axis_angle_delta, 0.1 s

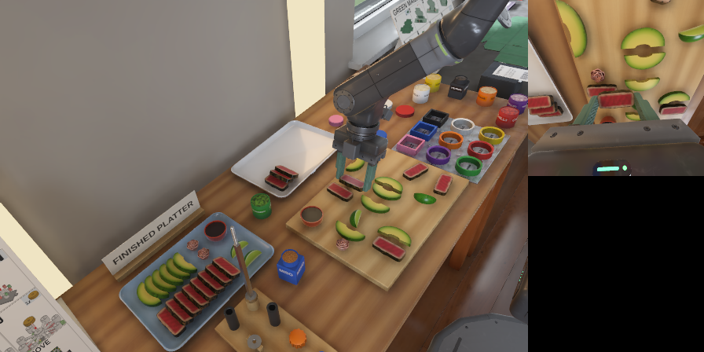R 547 50 73, 0 20 -98, -100 7 1, 64. Base. Camera 245 641 693, 53 -52 -67, -77 -63 -12

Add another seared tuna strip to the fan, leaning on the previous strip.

position: 6.0 -0.5 -0.1; rotation: 0.99 -0.13 0.08 6.2; gripper: 6.2
base: 0.0 0.0 0.0
